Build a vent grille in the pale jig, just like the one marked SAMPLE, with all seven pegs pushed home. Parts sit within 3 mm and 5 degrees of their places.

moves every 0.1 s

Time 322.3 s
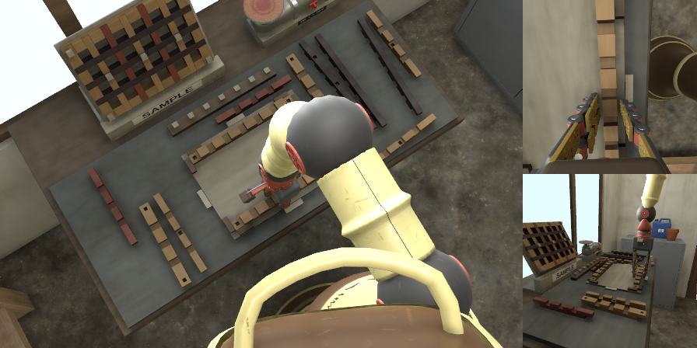C574 R508855337500600500553500415034e522685313

R498484498500498500500
R491472494500493500503
R471472485500480500500
R452482473500467500500
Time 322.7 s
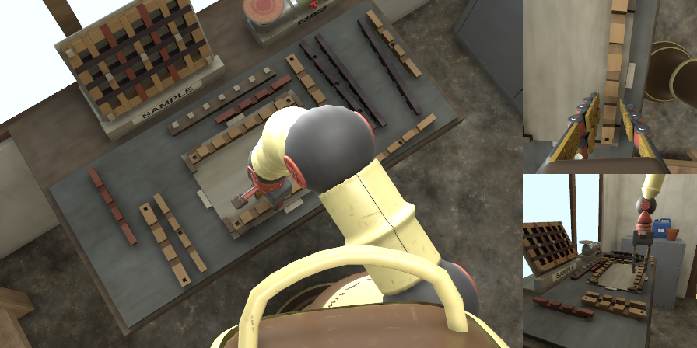C574 R500846333500600500568500427034e521678307

R439489469500459500500
R437494468499457500500
R438497468499457500500
R440498468499458501500
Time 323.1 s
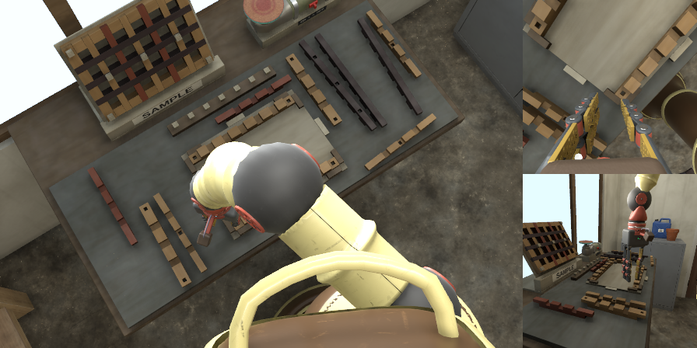C574 R474844321502600501598499479037e506678295

R440501467499458501500
R441503468499458502500
R447506471499462501500
R455507476499469501500
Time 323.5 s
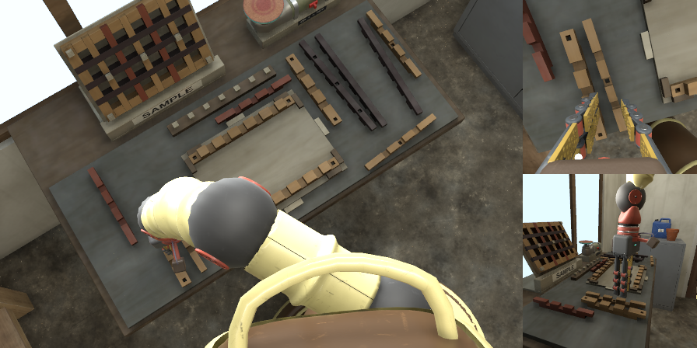C574 R451847309502600501594498535037e492683286

R470509484499479501500
R484510491499488502500
R496507496500495502500
hold
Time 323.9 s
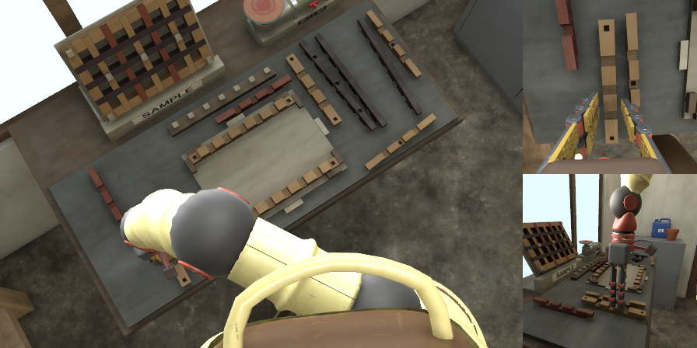C574 R444851306500600500587500549037e486687284

hold
R500498499500500500500
R500499499
hold
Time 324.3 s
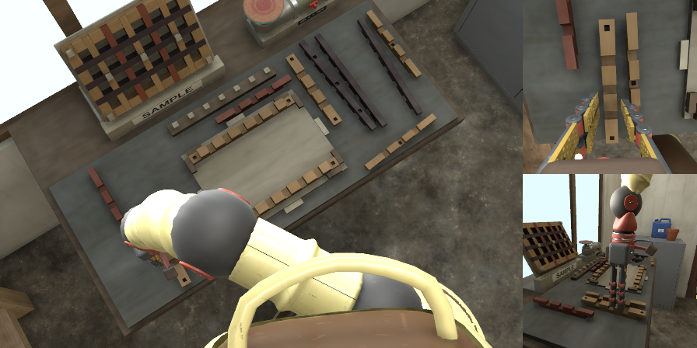C574 R444851306500600500587500549037e486688284

R501500499
R502506499
R502512499
R501514500
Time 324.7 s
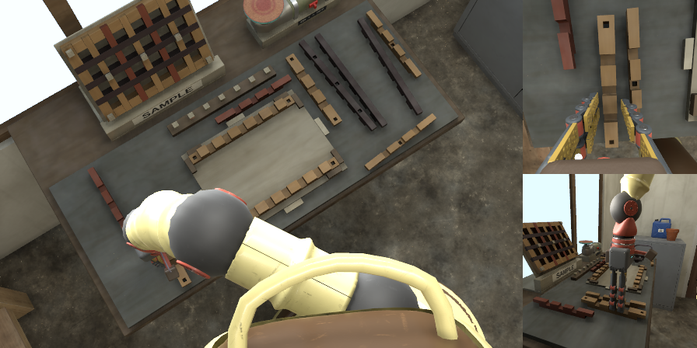C574 R444854306501600500587500549037e485690284

R500511500500500500464
R501506499
hold
R501499499
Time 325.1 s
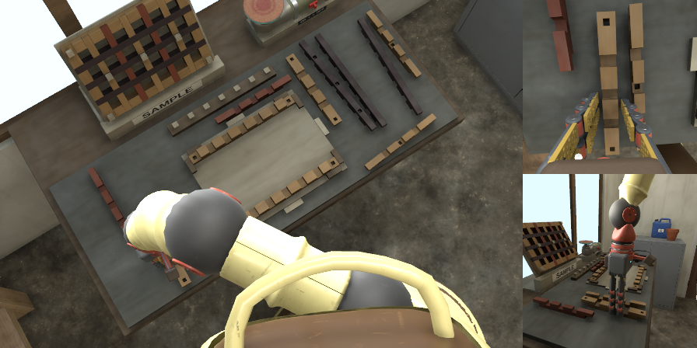C574 R444857306501600500587499549036e483693285

hold
hold
hold
hold
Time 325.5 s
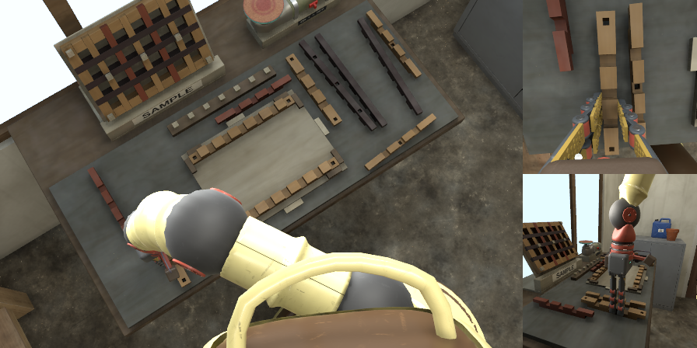C574 R444857306501600500587499549024e483693285

hold
R501484499
R503470501
R512462511500499501500
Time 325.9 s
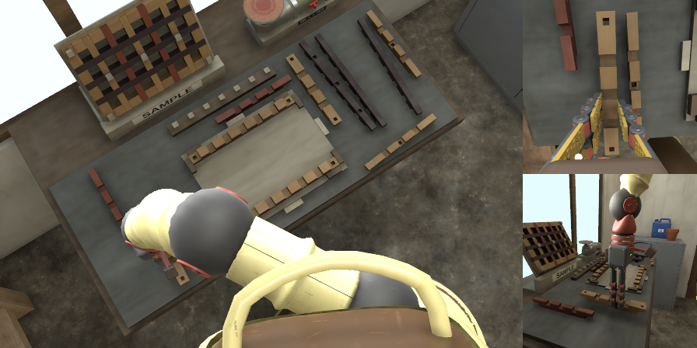C574 R444850307500600500587500549024e486688284

R525467524
R535477537500499500500
R541489544500499499500
R543498545500498498500
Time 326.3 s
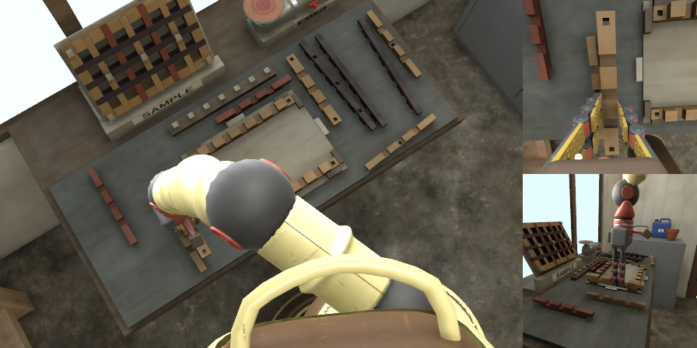C574 R459842322499600499586501551023e497680291

R542502543
R537505537501498499500
R530507530
R519510519
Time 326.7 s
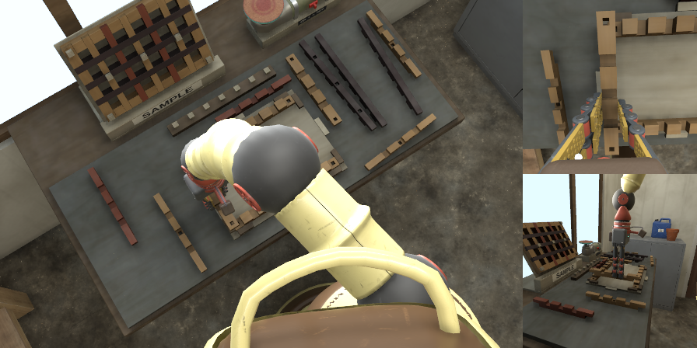C574 R473845337500600499585501553023e505682302

R510511509
R504507502
R501501500
hold
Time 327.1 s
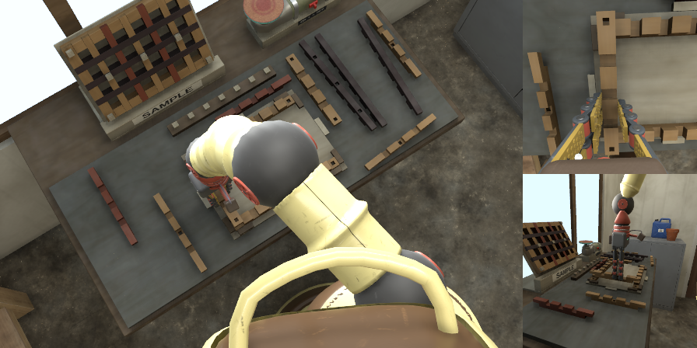C574 R474848338501600500585500553023e505684304

hold
hold
hold
R501505499
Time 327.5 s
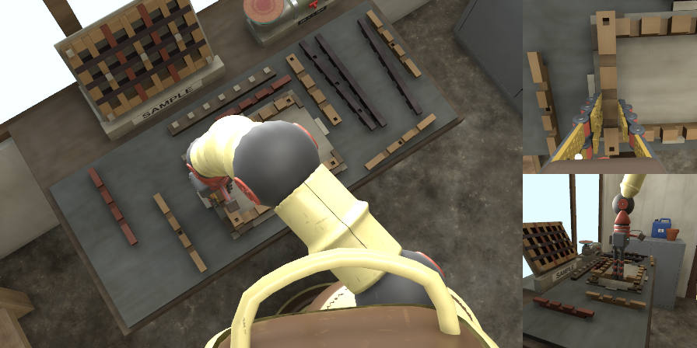C574 R474848338501600500585500553023e505684304

R501511499
R501511499
R500506500
R501502498
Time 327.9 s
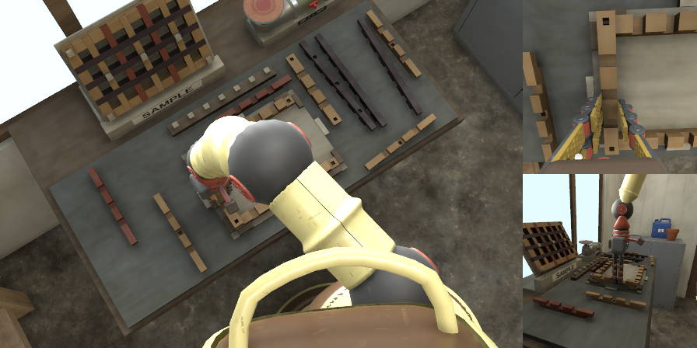C574 R474853338501600500585500553024e504688306

R502501497
R502500498
R502500500
R502500501
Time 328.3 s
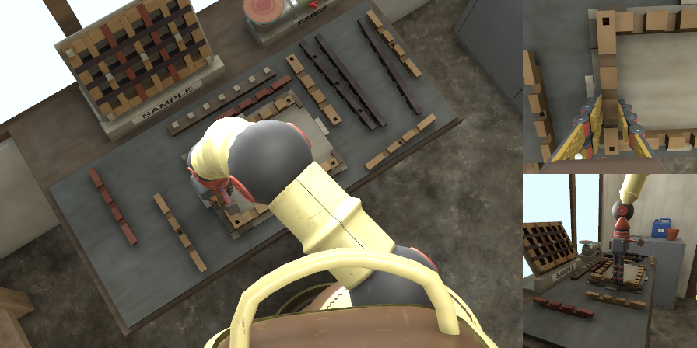C574 R474854338501600500585500553023e503688306

R501501500
R500502499501500500500
R501503499
R501502499
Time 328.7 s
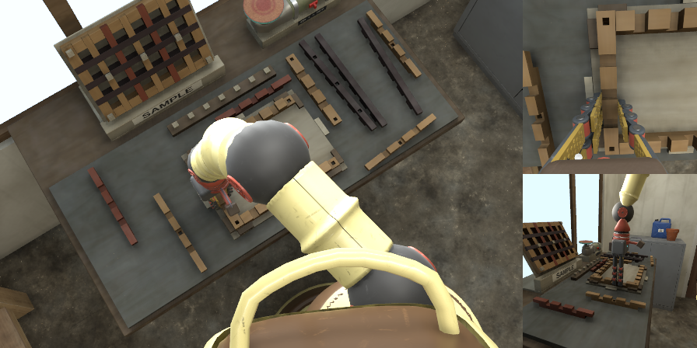C574 R474855338501600500585499553024e503690307

hold
hold
R501499499501500500514
R501499499501500500509
hold
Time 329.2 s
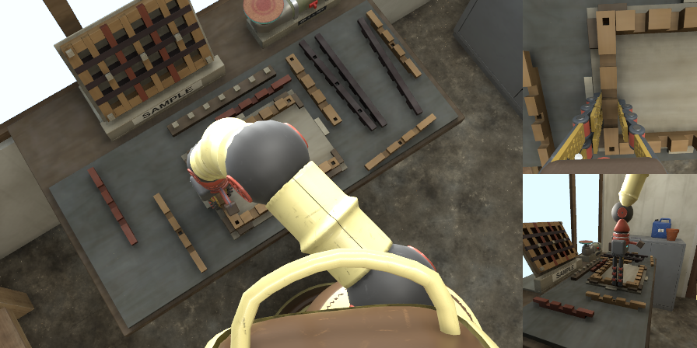C574 R474855338501600500585499553023e502690307

R501499499500500501500
hold
R502498499
hold
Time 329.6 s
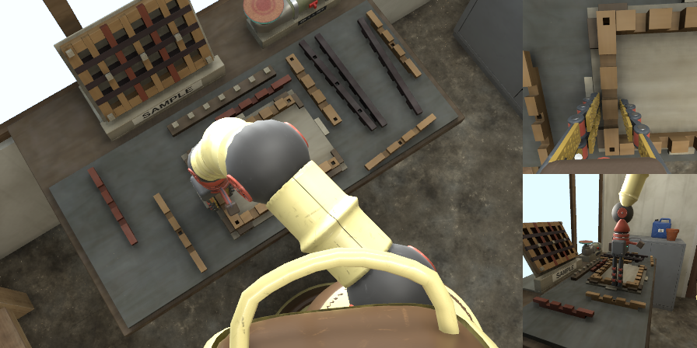C574 R474855338501600500585500553033e503690307

hold
hold
R501485500
R505472504500500500504
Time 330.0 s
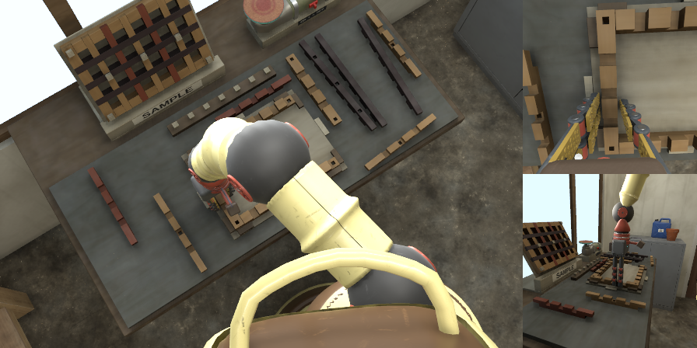C574 R474854338501600500585499553033e503689306

R518471519
R534481533
R543489544500500500500
R544492547
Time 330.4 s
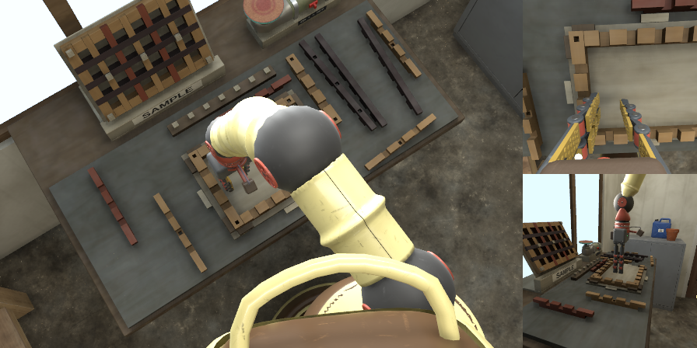C574 R486845350500600500585500553035e514683311

R544495546
R544496545
R545497545
R545498545
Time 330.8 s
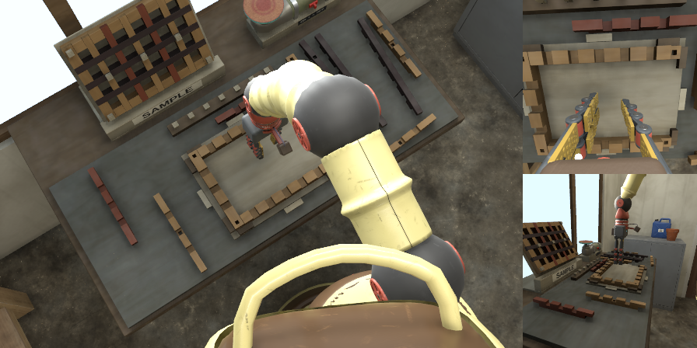C574 R504844369500600499585500553037e526684320

R545500546
R545502546
R544502546
R542504543
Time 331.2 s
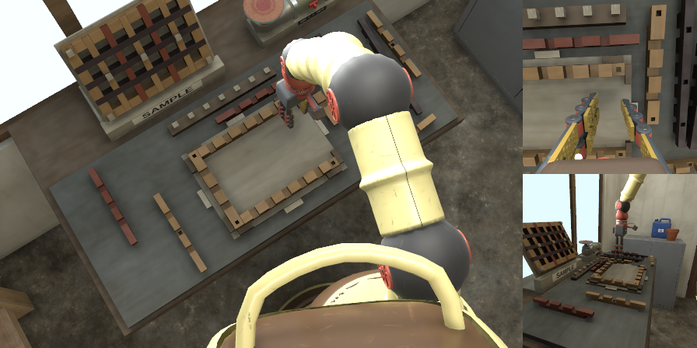C574 R522845389500600499585501553037e538690330

R537505537
R531507529
R520508520
R511509509
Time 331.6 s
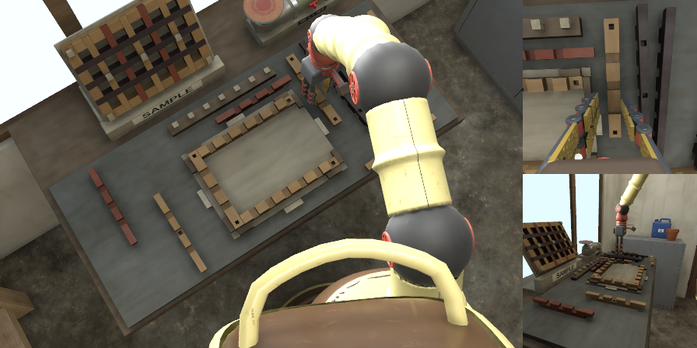C574 R535848402500600499585500553037e545696337

R504506502
hold
hold
hold
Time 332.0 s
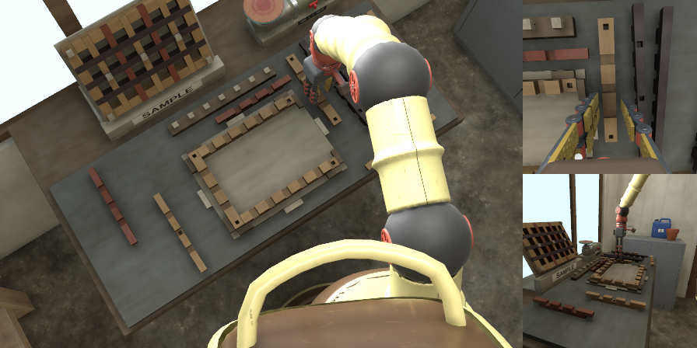C574 R535850402501600500585500553037e545698338

R500506500
R500514500
R500516499
R501511499500500501464
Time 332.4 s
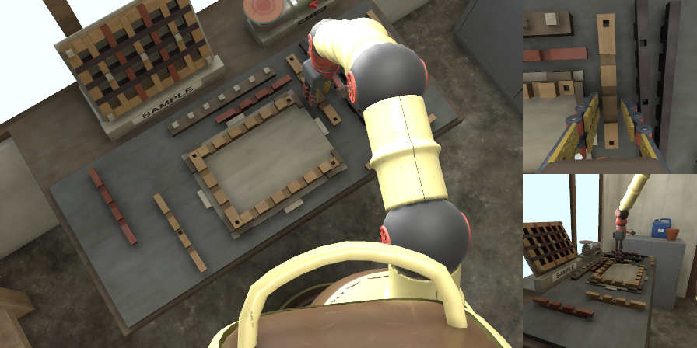C574 R535855403501600500585500553037e545702340

R501505499
R501502499
hold
hold
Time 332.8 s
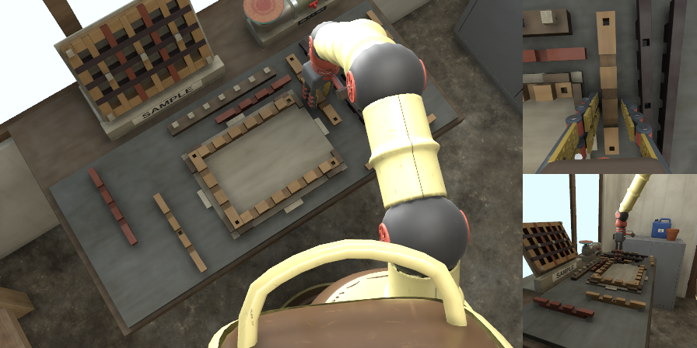C574 R535857403500600500585500553035e545703340

hold
hold
hold
hold
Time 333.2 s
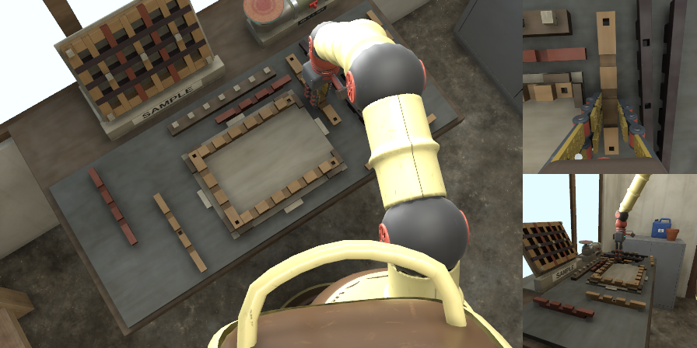C574 R535857403500600500585500553024e545703340

hold
R502498499
hold
hold
hold
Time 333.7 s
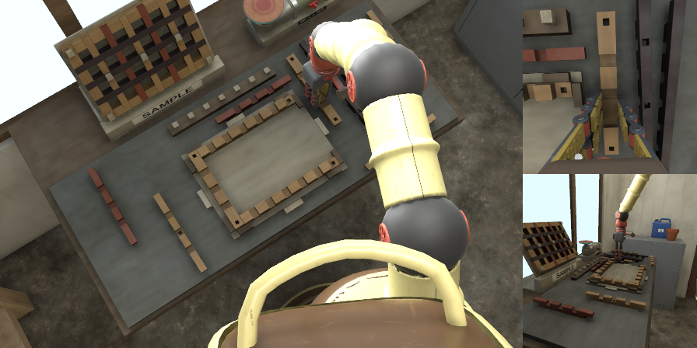C574 R535857403500600500585500553023e545703340

R501485498
R501472496
R500465485
R499470469
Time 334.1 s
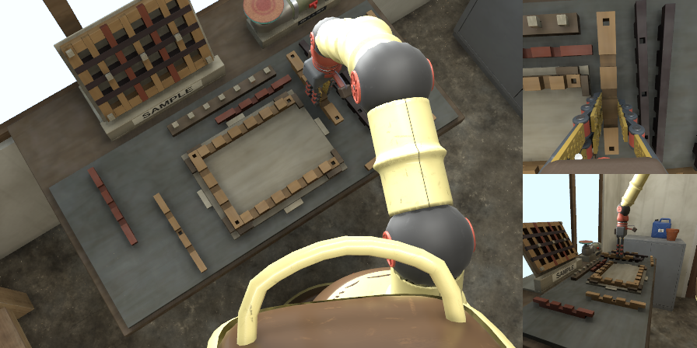C574 R535847399500600500585500553023e545696336

R497480456
R497491450
R497501452
R498505462
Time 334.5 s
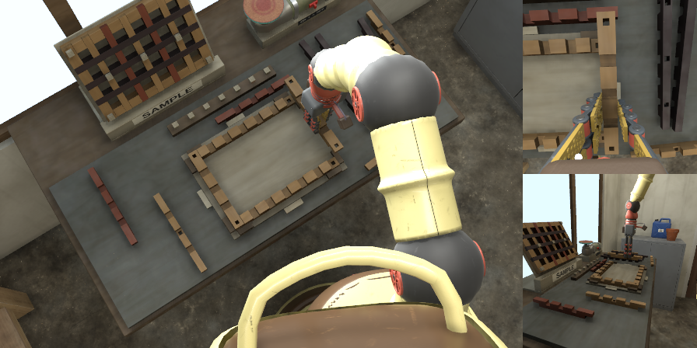C574 R533845379500600500585500553023e544685327

R499507475
R501508486
R501504495
hold
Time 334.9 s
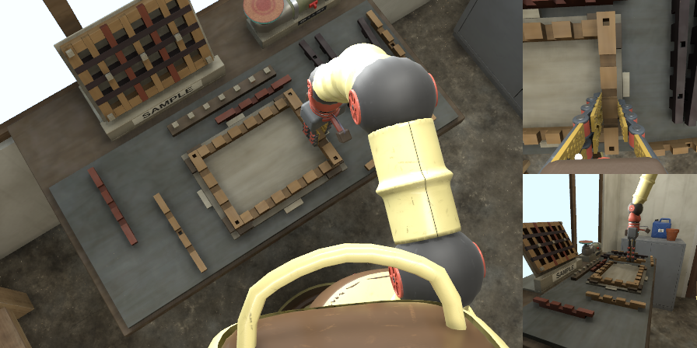C574 R533848375500600500585500553023e543686326

hold
hold
R501505499
R500511499
R501512499
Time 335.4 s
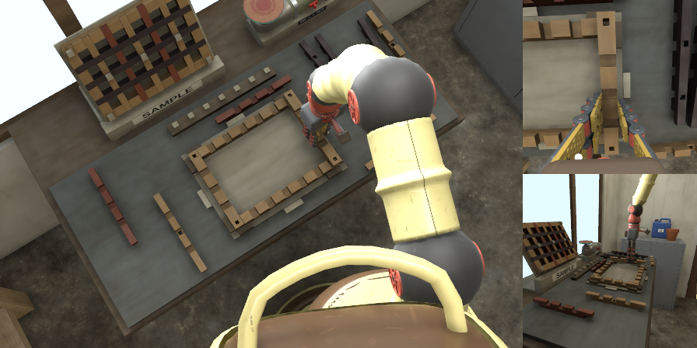C574 R533850374500600499585500553023e543688327

R501507500
R501503500
R501500500
R500499499
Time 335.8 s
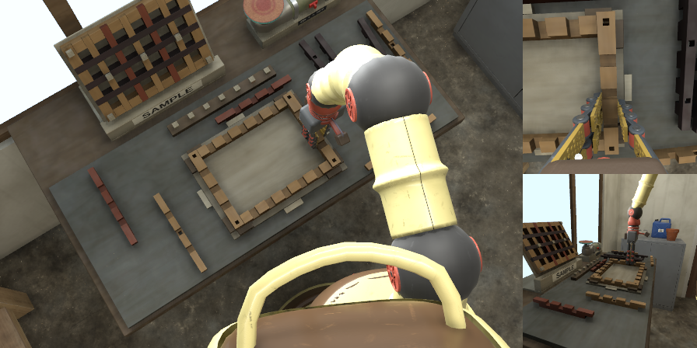C574 R532853375500600500585500553023e542689328

R500500498
R501501498
R502501498
R502502499
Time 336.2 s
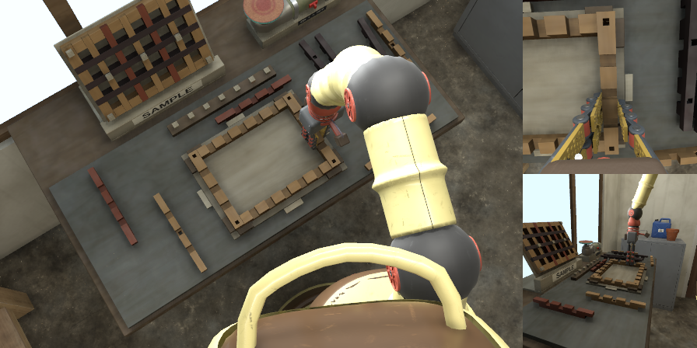C574 R532854374500600500585500553023e542690329

R501503500
R501502500
hold
hold
R501499499501500500515
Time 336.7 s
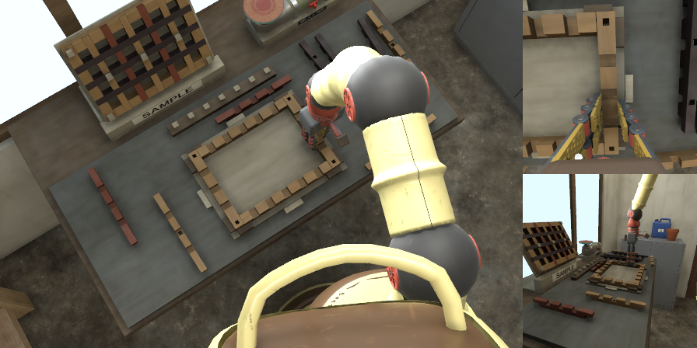C574 R532855374500600499585500553023e542691329

R501499499501500500510
hold
hold
hold
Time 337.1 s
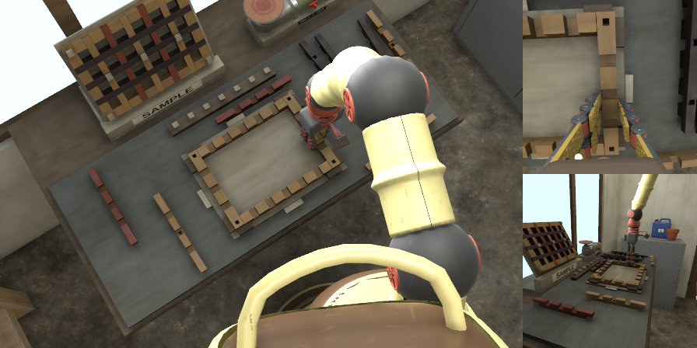C574 R532855374500600500585500553030e542691329

hold
hold
hold
R500485500500501500500
R497473501500504500490
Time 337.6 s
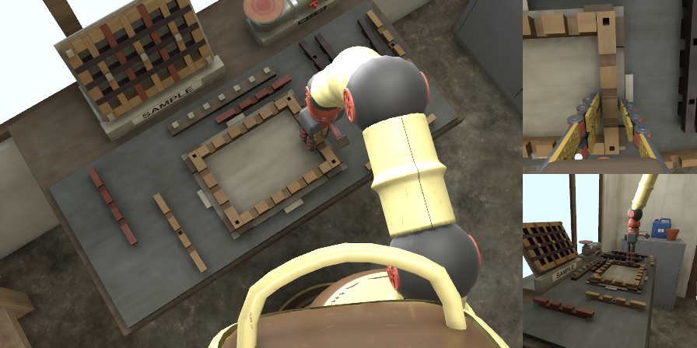C574 R532854374500600500585500553033e542690328

R486471508500516500500
R474481513500528500500
R466489518499535500500
R464493520500537501500
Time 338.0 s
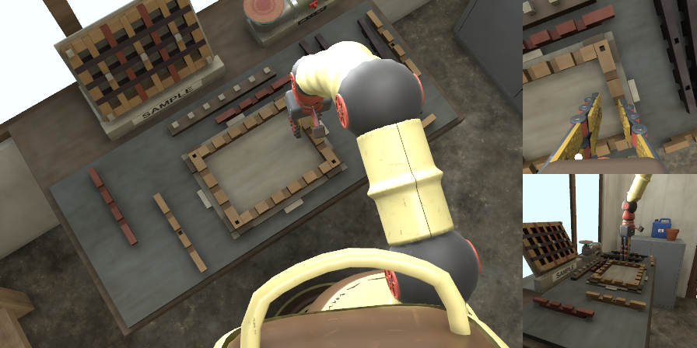C574 R523845380501600500598499521025e537686326

R465495520500538501500
R466496519500538501500
R466498518500537501500
R465499518501537501500
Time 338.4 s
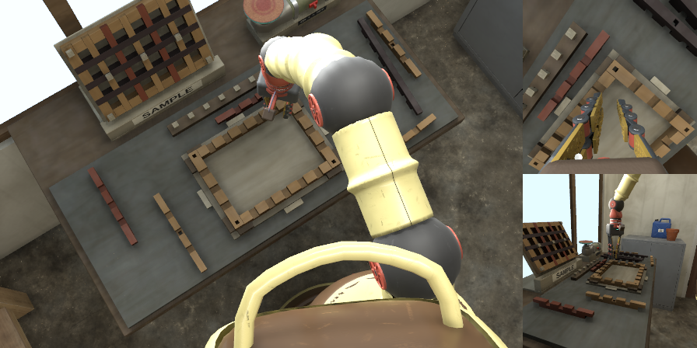C574 R508844389501600499594499467023e529691329

R465502518501537501500
R467503518501536501500
R472505515500531501500
R478506512500525501500
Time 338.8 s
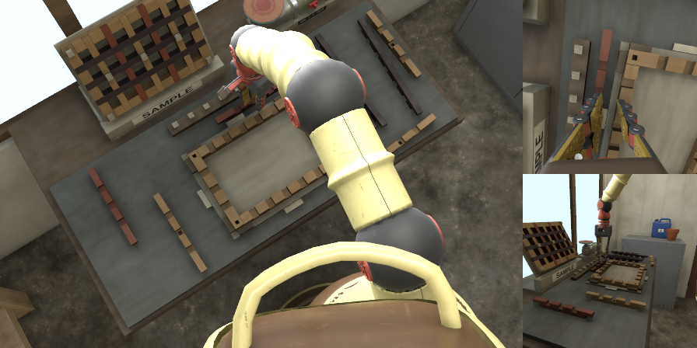C574 R494846396501600500566499425023e522698332

R486509507500517501500
R493509503501509501500
R498505500
R501501499501501500500
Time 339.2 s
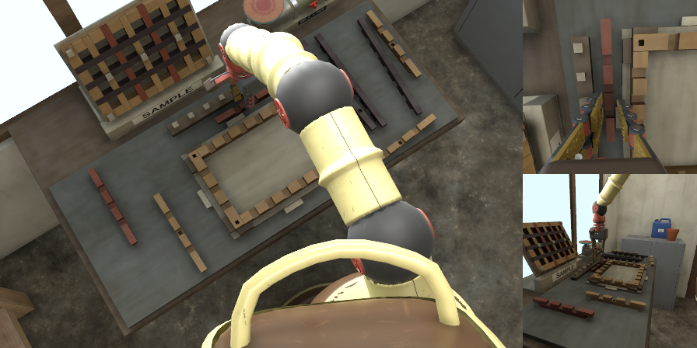C574 R489850399500600500553499415023e519703334

hold
hold
R501506500
R501513500
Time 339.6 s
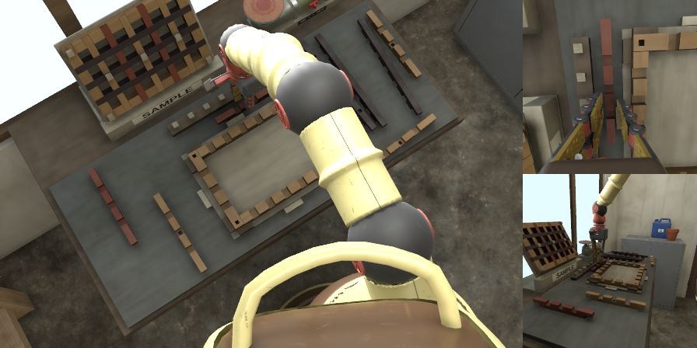C574 R489851399500600500553500415023e519704334

R501515499
R501511499500500500477
R501506499
hold
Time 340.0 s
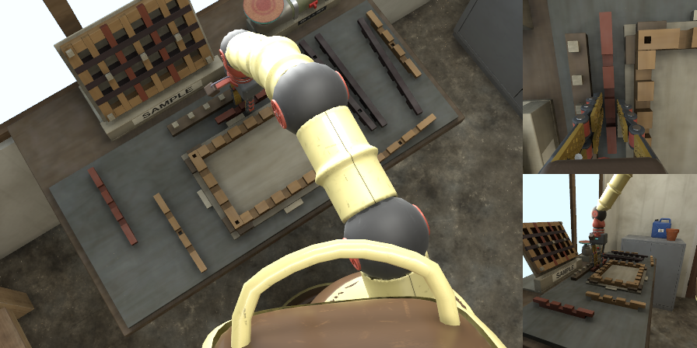C574 R489857399501600500553499415023e518708335

R501499499
hold
hold
hold
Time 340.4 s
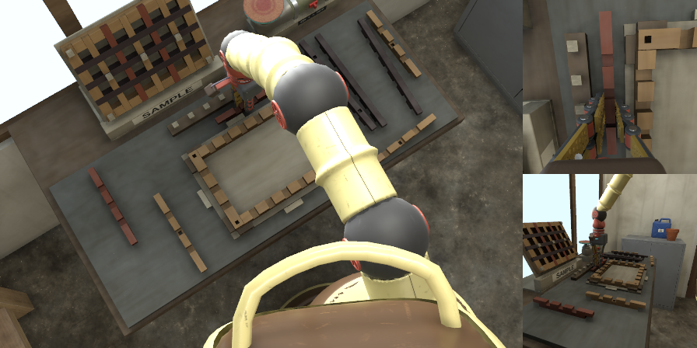C574 R489857399501600500553500415016e518708335

hold
hold
R501483499
R502469497500498501500
